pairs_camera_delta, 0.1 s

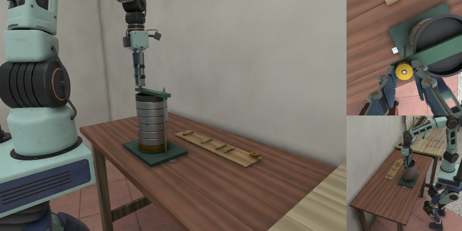R -134 -141 864, 3 96 28, 47 23 -85, 28. Base. Camera 373, -2 -96 -27

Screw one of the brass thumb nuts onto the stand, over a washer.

position x=-2 y=+3 z=+0 rotation rx=+0.4 ry=+25.8 rz=+8.0 grip=-28 | base forward=+0 left=+0 turn_left=+0.0
